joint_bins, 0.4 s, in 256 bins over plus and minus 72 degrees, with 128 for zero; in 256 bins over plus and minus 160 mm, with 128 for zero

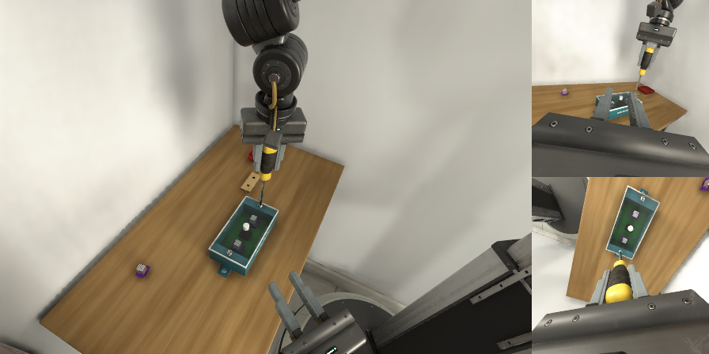R joints 76 45 -125 118 -53 -28 -114, 350 -309 932, 1 0 -100, 100 1 1, 29. L joints 5 14 -55 72 -16 29 5, 353 -74 895, 35 -94 0, -94 -35 0, 28. Torso joints 946. Camera 450 83 1326, -17 -66 -73, -98 15 10

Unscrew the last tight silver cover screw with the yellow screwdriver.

128 129 128 129 127 128 47 0 128 128 128 129 128 127 128 64 127
